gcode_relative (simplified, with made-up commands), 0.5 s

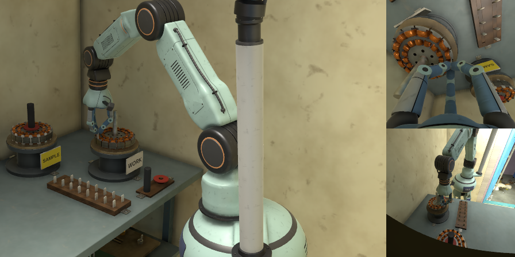R 410 -374 167, 1 -3 -100, 98 18 1, 1, tips 0 -7 146, 6 5 145, -10 6 147. Base. Camera 6 1157 806, 5 -93 -37, -99 -8 7

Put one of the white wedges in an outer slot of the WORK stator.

G91 G1 X1.2 Y1.6 Z-13.2 A0.0 B0.0 C0.0 S0.0
M100 (thumb) 0.0 -7.2 5.6
M100 (index) -0.4 3.4 1.8
